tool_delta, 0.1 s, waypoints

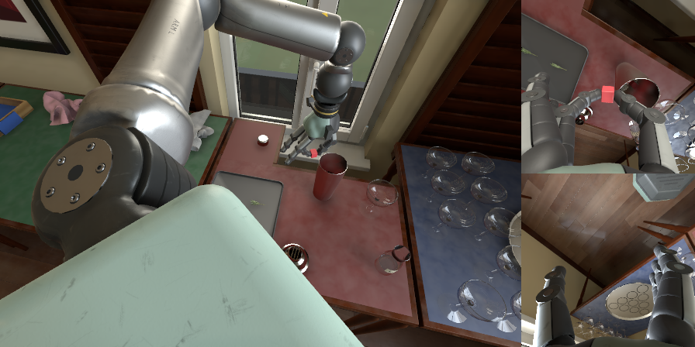R 624 402 -270, 0 100 0, -62 0 79, 126, tips 0 -75 145, 23 74 147, 0 74 147, -23 74 147. L 155 532 477, -1 100 -1, 98 1 18, 14, tips 0 16 144, 23 -87 141, 0 -16 146, -23 -85 142. Base. Head 52 53. Camera 1484, 0 80 60, 100 0 0

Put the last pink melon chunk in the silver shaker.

R500499500500500500500 L484542500500500500487t500495498i500502501m500507497r500500500 B500500499 E498500
